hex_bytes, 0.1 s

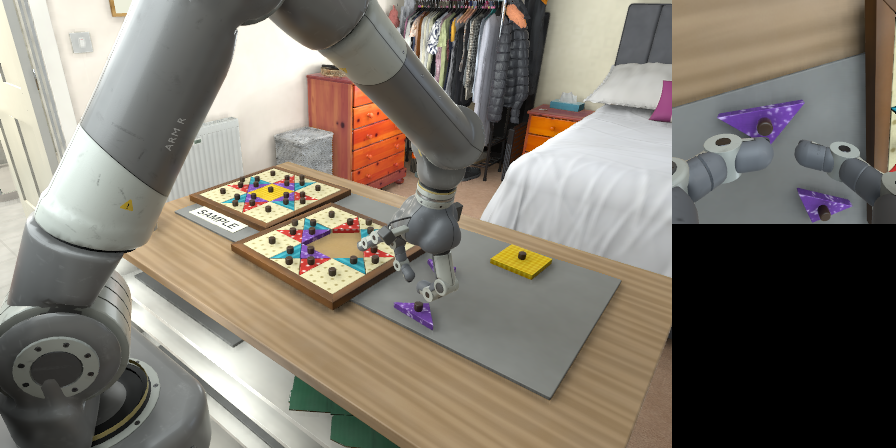R 138 465 702, -8 99 14, -52 -16 84, 16, tips 0 -21 158, 30 124 157, 0 19 161, -30 125 157. Base. Camera 533, 0 44 90, 100 1 0

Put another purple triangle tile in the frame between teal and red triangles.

7FB7CC8148017FB817E58800800800800800800800800800800800800800800800
